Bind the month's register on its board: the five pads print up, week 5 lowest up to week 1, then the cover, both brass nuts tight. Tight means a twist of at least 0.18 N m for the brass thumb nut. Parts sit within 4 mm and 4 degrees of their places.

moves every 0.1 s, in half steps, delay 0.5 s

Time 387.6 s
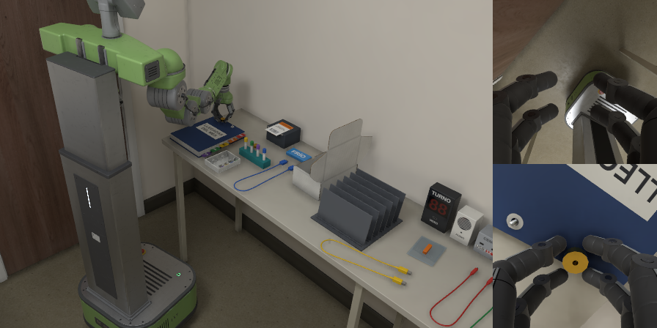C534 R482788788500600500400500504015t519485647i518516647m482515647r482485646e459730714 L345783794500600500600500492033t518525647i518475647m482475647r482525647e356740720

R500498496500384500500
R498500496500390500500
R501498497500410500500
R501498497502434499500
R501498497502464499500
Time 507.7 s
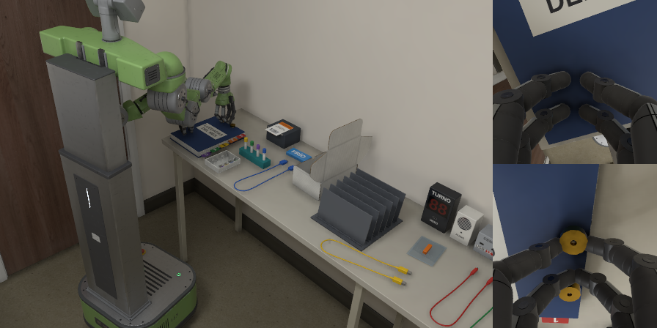C534 R487788784508599492570500571017t517483645i518516645m482504646r482495645e459717717 L441788757512599506538501407008t518512647i518488647m482488647r482512646e370746714

R491498509502536499500i496466480
R495498509503516501500i496465480 Lm500481506
Ri496465480
Ri495465480
Rt501519491i497473486m500471481r500526483
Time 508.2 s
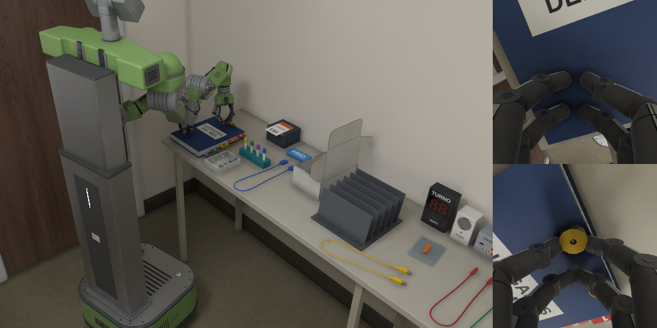C534 R484788783503599489598500521016t518483645i518515645m482504646r482495645e460714717 L441788757512599506538501407008t518512647i518488647m482487647r482512646e370746714

Rt500507498i499490497m500489495r500510496e500508504 Lm500481505
Rt500499500i500500501m500501500r500499500
Rt500499500i500501500
Rt501499499i500501499m500502499r500499499
Rt500499499i500501499m500502499r500499499 Lr500521505
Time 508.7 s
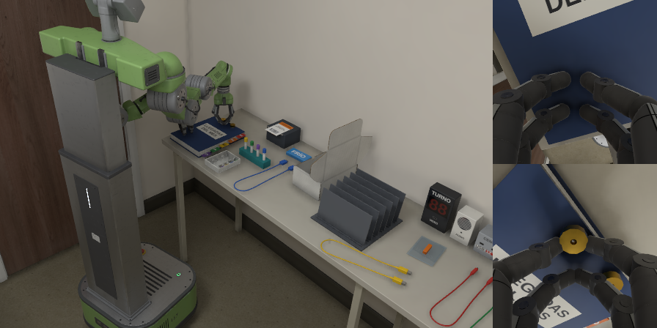C534 R483789783501599489599500511016t518483645i518515645m482504646r482495645e460714717 L441788757512599506538501407008t518512647i518488647m482487647r482513647e370746714

R501498502500498500500t500495500i500504500m500506500r500493500 Lr500521506
R503498501500490500500t500492501i500507500m500513501r500486501
R504500500500478500500t501494501m500515500r500486501
R507500501500456500500t501498501i500503500m500512500 Lr500520506
R510500502500432500500t500502500i500499500
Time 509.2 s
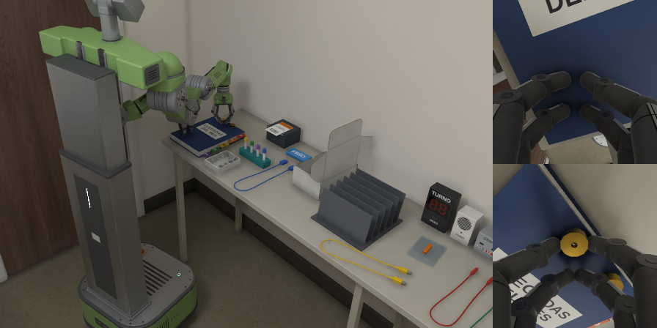C534 R483788784501599490599500510023t518480645i518519646m482507646r482492645e460715718 L441788757513599505538500407008t518512647i518488647m482488647r482513647e370746715

R511500506500412500500t500503500
R512502507500402500500 Lm500481505
R510500513500398500500r500499500 Lr500520506
R508502512499402498500
R505502511499420498500 Lr500519506
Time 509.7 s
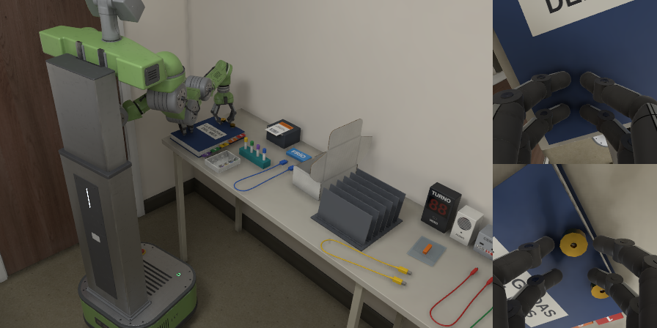C534 R484788784503599491595500532036t518474646i518525646m482522646r482478646e460716717 L441788757512599505538500407008t518512647i518488647m482488647r482513647e370746715

R503502507500440500500 Lm500482505
R501500506500466500500
hold
hold
hold
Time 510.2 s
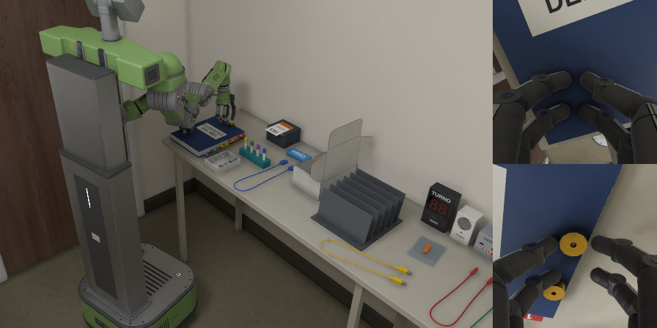C534 R487788787510599496539500592031t518476646i518524646m482524646r482477646e459722716 L441788757512599505538500407008t518512647i518488647m482487647r482513647e370746715

Lr500519506
hold
Lm500483505
hold
Rt500502500i500499500m500498500r500502500
Rt500504500i500496500m500496500r500504500 Lr500518506
Rm500496500r500504500
Rt500504500m500496500r500504500
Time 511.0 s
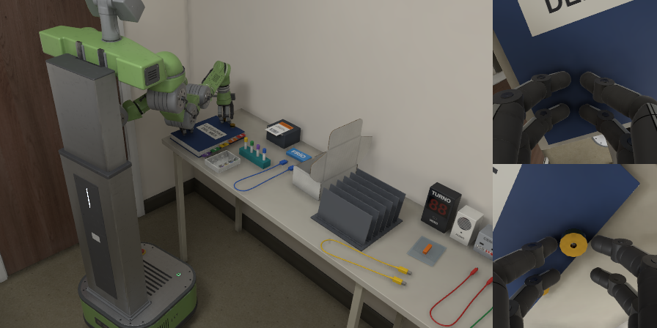C534 R487788788511599498519500598031t518476646i518523646m482524646r482476646e458724715 L441788757513599505538500407008t518512647i518488647m482487647r482513647e370746715

Rt500504500i500496500m500496500r500504500 Lm500484505
Rt500501500m500496500r500504500
R498500501t500499500i500496500m500496500r500504500 Lr500518505
Ri500501500m500496500r500504500
Rm500496500r500504500
Rm500496500r500504500
Rm500496500r500504500 Lm500485505
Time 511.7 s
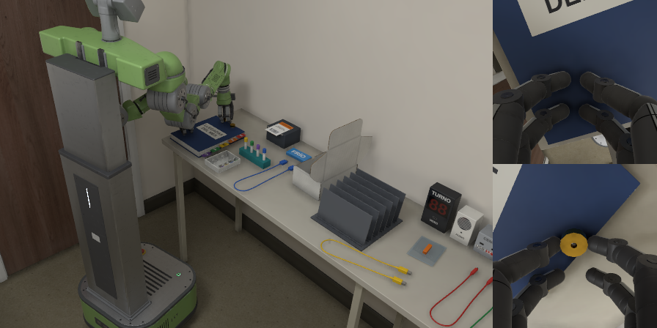C534 R487788788511599498519500598022t518481647i518519646m482518646r482483646e458724715 L441788757513599505538500407008t518512647i518488647m482487647r482512647e370746715

Rm500496500r500505500
Rm500496500r500505500
Rm500495500r500505500
Rm500495500r500505500 Lr500517505
Rm500495500
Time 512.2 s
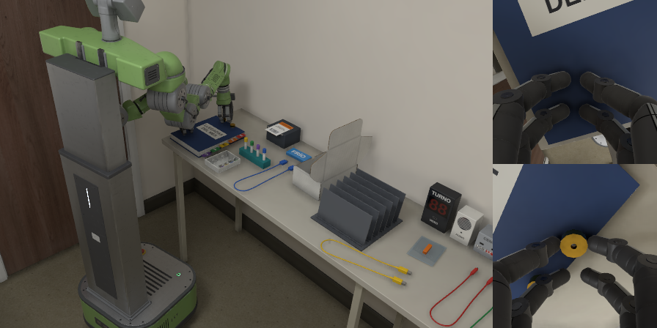C534 R487788788511599498519500598024t518480647i518520646m482512646r482488646e458724715 L441788757513599505538500407008t518512647i518488647m482487647r482513647e370746715

Rt500511496i500485495m500487493r500514493 Lm500485505
Rt500521491i500471487m500473483r500528483
Rt500528486i500462479m500464473r500537473
Rm500465475
R500500500
Lm500486505r500516505
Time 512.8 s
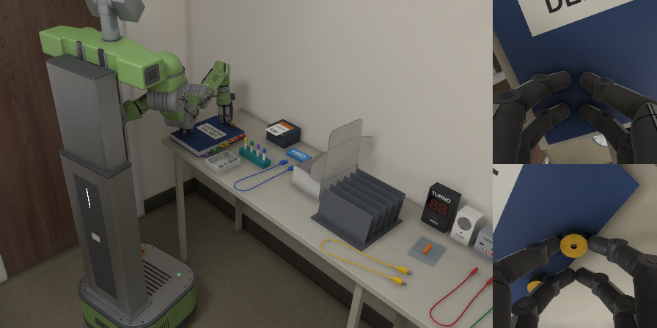C534 R487788788511599498519500598024t518480646i518520646m482507647r482493647e458724715 L441788757513599505538500407008t518512647i518488647m482487647r482513647e370746715

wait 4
R500500500500502500500
R502500499500506500500
R501500497500514500500 Lr500515505
R500500496500530500500
R499500494500548500500
R497500493501558502500
R497500493501558502500 Lm500487504
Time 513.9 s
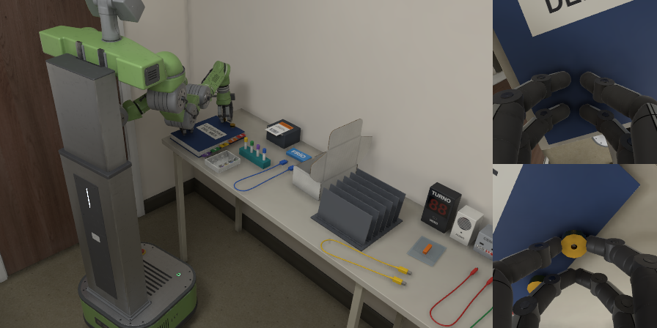C534 R487788787511599498521500598018t518483645i518516645m482505645r482496646e458724715 L441788757512599505538500407008t518512647i518488647m482487647r482513647e370746715

R497500493500554500500
R496500495500548500500
R498500496500530500500 Lr500514505
R499500498
hold
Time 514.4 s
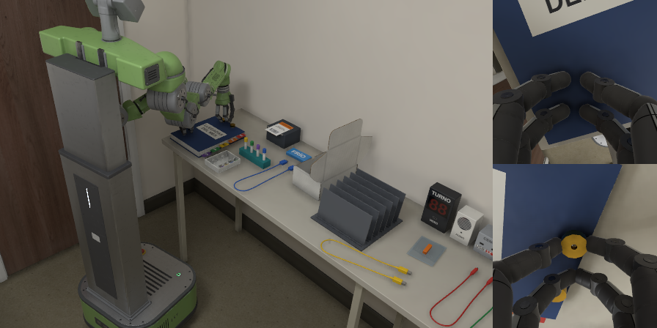C534 R486788786509599495552499585018t517483645i518517645m482505645r482496646e458721716 L441788757513599505538500407008t518512647i518488647m482488647r482513647e370746715

hold
R499500498500508500500
R499500498500516500500
R498500496500524500500
R498500496500528500500 Lm500488504
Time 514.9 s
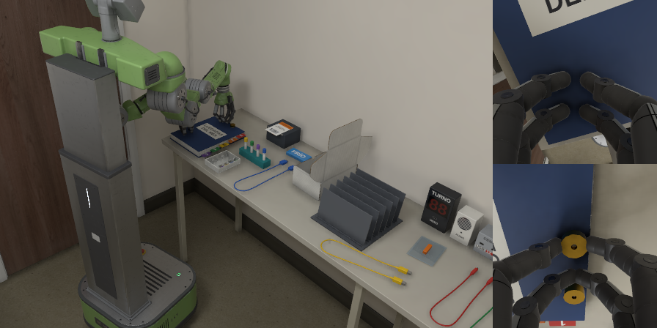C534 R486788785507599493573499569018t517483645i518517645m482505645r482496646e459718717 L441788757513599505538500407008t518512647i518488647m482487647r482513647e370746715

R499500498500520500500
Ri499464479
Ri499464479 Lr500513504
Ri498464479
R500500500500504500500i498464479
R499500498500510500500i498464479
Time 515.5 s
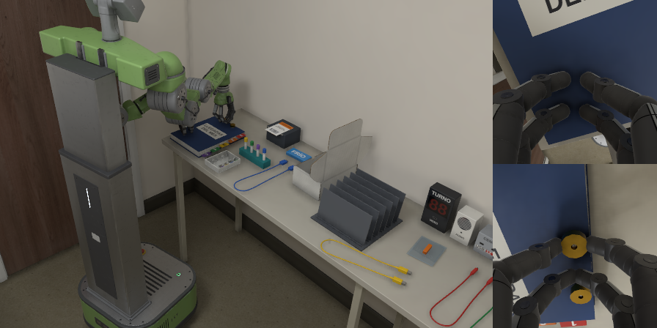C534 R485788785506599492582499558018t517483645i518517645m482505645r482496646e459717717 L441788757513599505538500407008t518512647i518488647m482487647r482513647e370746715

R499500498500518500500i498464479
R496500497500532500500i498464479 Lr500512505
R494500496500544500500i498464479
R495500498500546500500t502526487i498464479
R495500498501542502500i498463479 Lm500488504
R497500495498526501500i498463478
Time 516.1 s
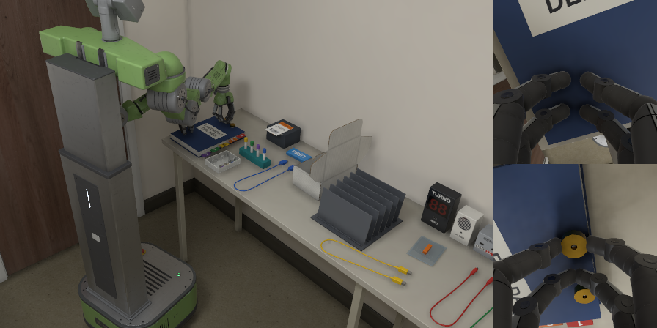C534 R485788785506599492585499553018t517483645i518517645m482505645r482496646e459717717 L441788757513599505538500407008t518512647i518488647m482488646r482513646e370746714

R501500493t500523488i498463478 Lr500511505
Ri498463478
Ri498463478
Rt500518492i498471485m500473483r500528482 Lt500503500i500497500m500485504r500514505
Rt500506498i499489496m500490495r500510495 Lt500508500i500491500m500479504r500521504
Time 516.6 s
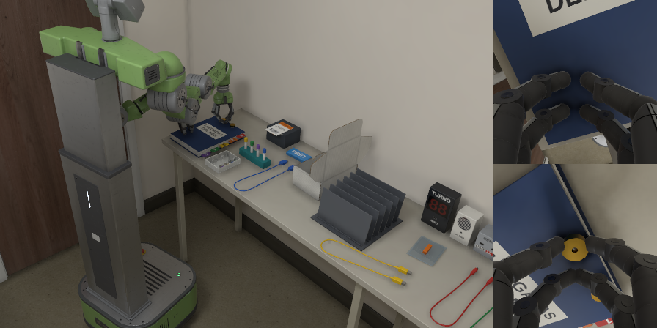C534 R483788785502600491598500521016t519485645i518517645m482505645r482496646e459714718 L441788757513599505538500407008t518512647i518488647m482488646r482513647e370746714

Rt500499500i500501500m500501500r500499500 Lt500514500i500486500m500471502r500529503
Rt500499500m500501500r500499500 Lt500517500i500483500m500462501r500538501
Rt500499500i500501500m500501500r500499500 Lt500513500i500486500m500458500r500542501
Rt500499500i500501500m500501500r500499500 Lm500461500r500542500
Rt500495500i500505500m500507500r500494500 Lt500503500m500468499r500536499
Rt499486500i500512500m500518500r500482500 Lr500535499
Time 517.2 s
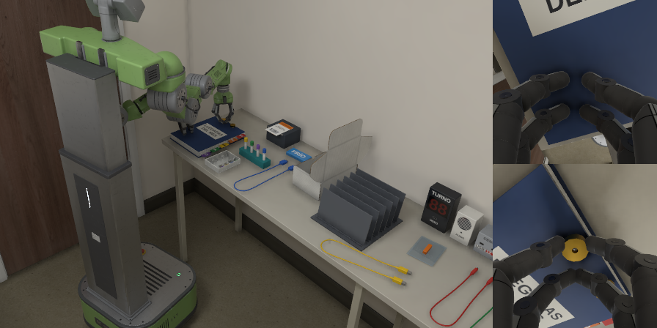C534 R483788785502599490598500519017t519484645i518517646m482505646r482495646e460714718 L441788757513599505538500407014t518515647i518485647m482487646r482513646e370746714

Rt499481500i500517500m500524500r500476500 Lm500483500r500535500
Rt499488500i500511500r500480500 Lm500510502
Rt500496500i500504500r500488500 Lm500522502r500534502
Rt500503501i500499500 Lm500523502r500534503
Lm500517500
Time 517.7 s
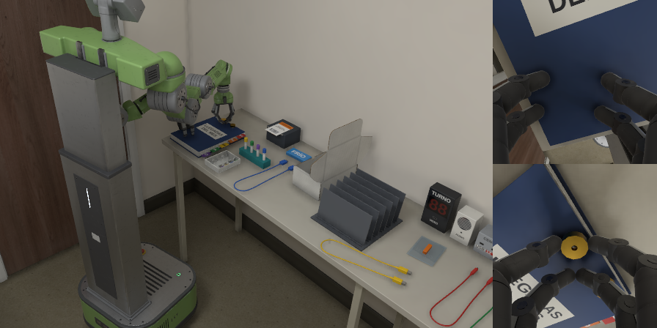C534 R484788784502599490598500519027t519479646i518522646m482511646r482490646e460714718 L441789758512599506538501407049t518533647i518467647m482453645r482530644e370747714

Lm500517499r500532503
Rr500499500 Lm500517499r500529503
Lm500517498r500528502
Lm500518498r500526502
Lm500520497r500525502
